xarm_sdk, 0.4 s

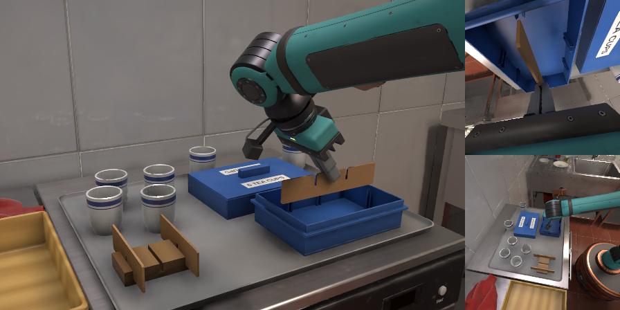R 690 188 950, 20 -58 -79, 94 33 0, 2. Camera -2 487 1211, 94 -18 -30, -18 -98 2
arm.set_servo_cartesian([689.6, 188.3, 949.9, -180.0, 37.7, 109.2])
arm.set_gripper_position(14)

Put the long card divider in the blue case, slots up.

arm.set_servo_cartesian([690.0, 188.6, 939.1, -180.0, 37.7, 109.2])
arm.set_gripper_position(0)
